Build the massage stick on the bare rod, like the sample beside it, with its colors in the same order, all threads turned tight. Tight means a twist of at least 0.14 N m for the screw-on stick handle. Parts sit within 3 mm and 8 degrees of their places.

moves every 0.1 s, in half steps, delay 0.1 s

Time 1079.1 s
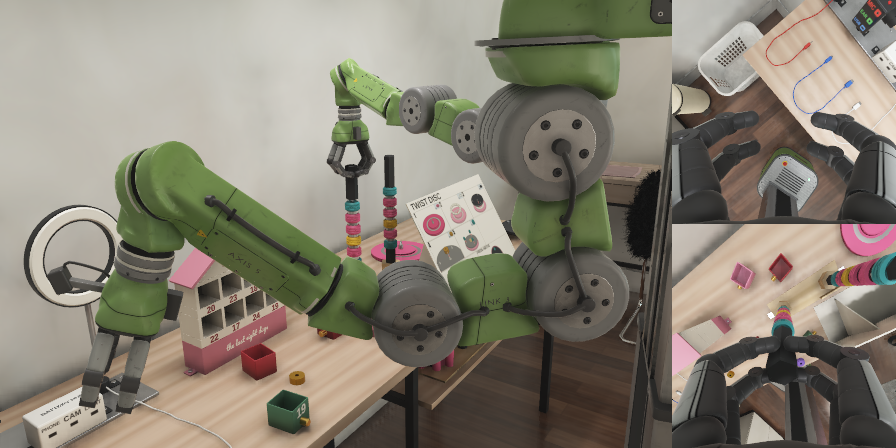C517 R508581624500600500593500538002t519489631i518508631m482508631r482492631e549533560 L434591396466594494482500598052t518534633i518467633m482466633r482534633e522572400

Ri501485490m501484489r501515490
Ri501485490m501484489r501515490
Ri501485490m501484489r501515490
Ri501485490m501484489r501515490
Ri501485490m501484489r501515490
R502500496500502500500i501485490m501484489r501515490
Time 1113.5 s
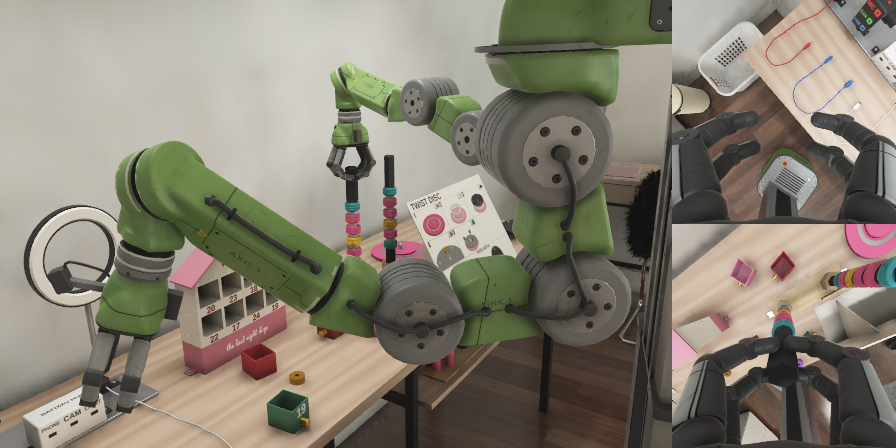C517 R508583623500600499591500541004t518489631i518508631m482509631r482491631e549528559 L434591396466594494482500598052t518534633i518467633m482466633r482534633e522571401

R502496496502526501500e499520502 Le497498501
R502496496500552500500i500485490r500515490
R503496497500578500500
R502496496500598500500
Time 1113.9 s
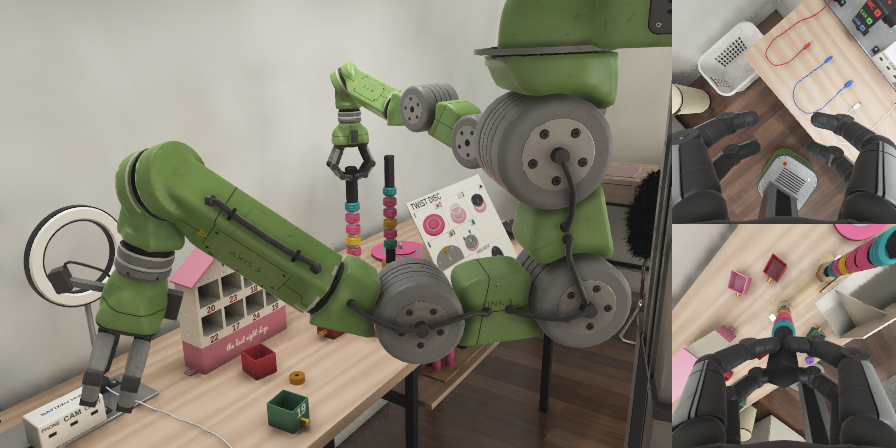C517 R508583623500600500599500516003t518489631i518508631m482509631r482492631e549532559 L434591396466594494482500598052t518534633i518467633m482466633r482534633e522571400

R502496495500606500500
R502496495500608500500
R502498495500608500500
R502498495500608500500
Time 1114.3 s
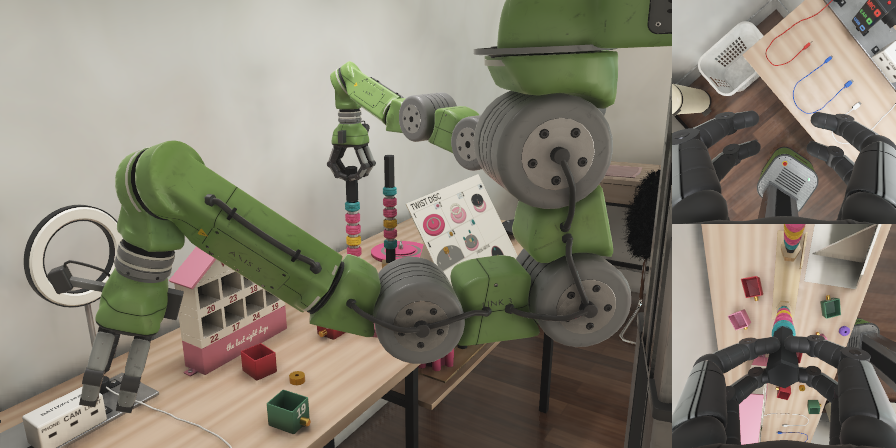C517 R508583624500600500575500434003t518489631i518508631m482509631r482492631e549538560 L434591396466594494482500598052t518534633i518467633m482466633r482534633e522571401

R502496495498608499500
R502498496498608499500
R502498496500608500500
R504498495500608500500
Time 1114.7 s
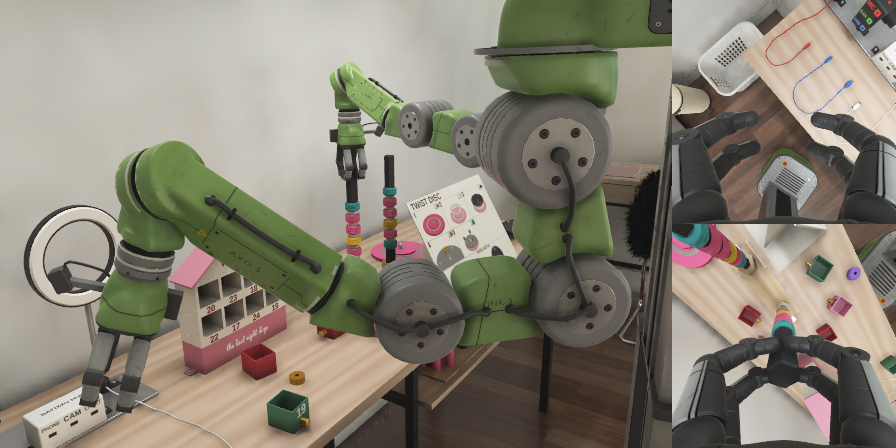C517 R508583624500600500505500400003t518489631i518508631m482509631r482492631e548541561 L434591396466594494482500598052t518534633i518467633m482466633r482534633e522571401

R502498495500608500500
R502498496500608500500
R502498496498608499500
R504498495498610499500
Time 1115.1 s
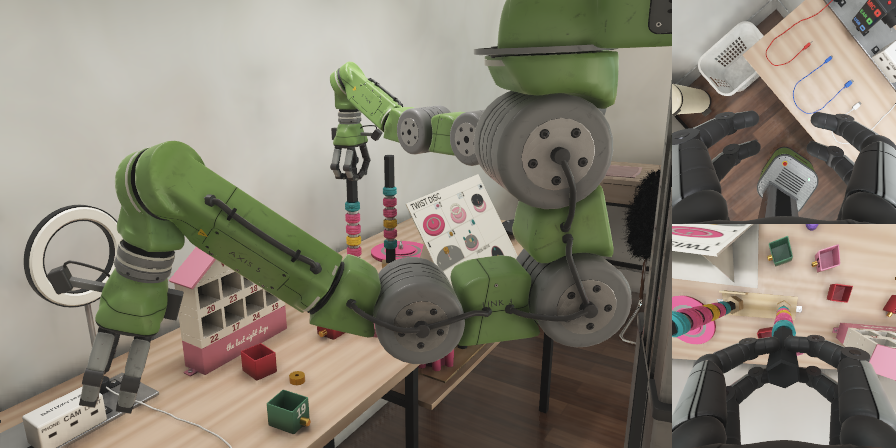C517 R507583624500600500440500420003t518489631i518508631m482509631r482492631e548543561 L434591396466594494482500598052t518534633i518467633m482466633r482534633e522571400

R504498495500610500500
R504498495500608500500
R502498495500608500500
R502498495500604500500
